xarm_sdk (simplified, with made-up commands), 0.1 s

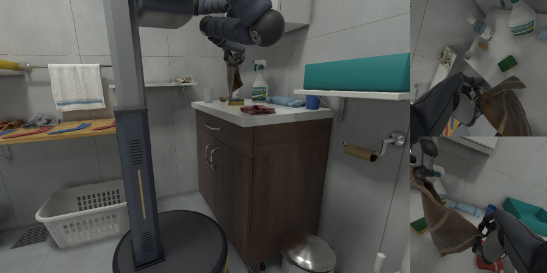R 372 30 1064, 29 29 -91, 94 -26 21, 0, tips 18 35 107, 20 50 108, 7 45 62, -10 43 56, -22 42 51. L 406 181 1150, -35 -23 -91, -23 -92 33, 0, tips 17 -39 107, 21 -54 107, 7 -45 62, -10 -43 56, -22 -42 51. Base. Camera -162 -812 1000, 38 89 -26, 91 -41 -3
right.set_servo_cartesian([371.8, 30.4, 1064.0, 167.0, -20.4, 79.0])
right.set_gripper_position(0)
right.move_thumb(17.6, 34.9, 106.9)
right.move_index(20.1, 50.4, 107.7)
right.move_middle(6.6, 45.3, 62.5)
right.move_ring(-10.4, 42.5, 56.0)
right.move_little(-21.9, 41.8, 51.1)
left.set_servo_cartesian([406.4, 181.3, 1149.6, 160.2, 15.4, -19.8])
left.set_gripper_position(0)
left.move_thumb(16.8, -38.8, 106.6)
left.move_index(21.5, -53.6, 107.0)
left.move_middle(6.5, -45.2, 62.5)
left.move_ring(-10.0, -42.6, 56.1)
left.move_little(-21.9, -41.8, 50.8)
base.move(0.0, 0.0, 0.0)

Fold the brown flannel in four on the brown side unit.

right.set_servo_cartesian([368.0, 24.9, 1072.4, 169.2, -16.3, 79.8])
right.set_gripper_position(4)
right.move_thumb(18.3, 45.7, 101.3)
right.move_index(21.0, 40.8, 101.5)
right.move_middle(6.6, 45.1, 63.1)
right.move_ring(-10.6, 42.8, 55.8)
right.move_little(-21.3, 41.0, 51.4)
left.set_servo_cartesian([398.7, 187.1, 1141.6, 160.0, 17.6, -20.4])
left.set_gripper_position(5)
left.move_thumb(18.9, -48.2, 100.4)
left.move_index(21.0, -46.0, 102.7)
left.move_middle(6.5, -45.0, 63.2)
left.move_ring(-10.1, -42.2, 56.2)
left.move_little(-21.5, -41.6, 50.8)
